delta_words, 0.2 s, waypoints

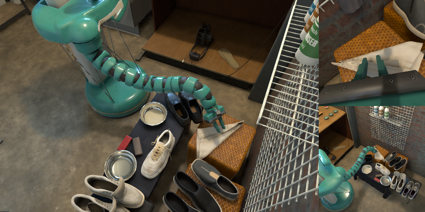R 269 1030 527, 41 74 -53, -82 5 -57, 25. Camera 1094, -6 83 56, 100 7 0

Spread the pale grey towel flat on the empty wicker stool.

R left 27 near 18 tipaway 5 cw 6 tipleft 5
